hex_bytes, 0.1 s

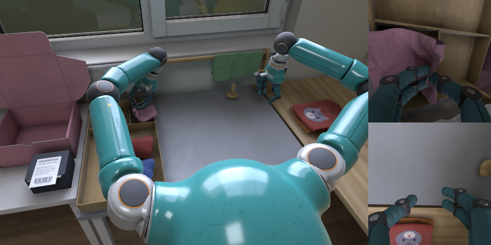R 325 582 831, -2 99 14, -35 -13 93, 39, tips 0 -29 145, 12 27 147, -12 27 147. L -202 641 851, -44 90 -9, -88 -45 -19, 0, tips 0 7 143, 12 -7 145, -12 -6 145. Base. Camera 721, 0 65 76, 100 0 0

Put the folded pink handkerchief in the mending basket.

800800800800800800B088008008008008008008008008008018728407EC7FF800FFF800800800800800800800800800800800800
